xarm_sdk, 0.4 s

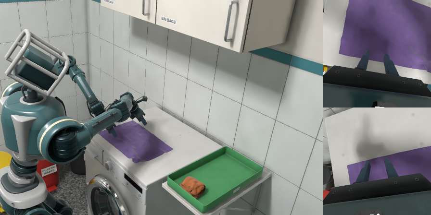R 655 66 914, 54 -2 -84, -4 -100 0, 40. L 448 64 907, 45 2 -89, 1 -100 -1, 40. Base. Camera -374 -1211 1854, 60 66 -46, 76 -65 6
right.set_servo_cartesian([654.9, 66.2, 913.9, 180.0, -32.5, -2.1])
right.set_gripper_position(312)
left.set_servo_cartesian([447.6, 63.8, 907.2, -179.3, -26.6, 0.4])
left.set_gripper_position(308)
base.move(0.0, 0.0, 0.0)

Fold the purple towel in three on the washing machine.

right.set_servo_cartesian([654.5, 65.8, 906.5, 179.8, -32.0, -2.0])
left.set_servo_cartesian([448.1, 64.9, 900.3, -179.4, -26.1, 0.4])
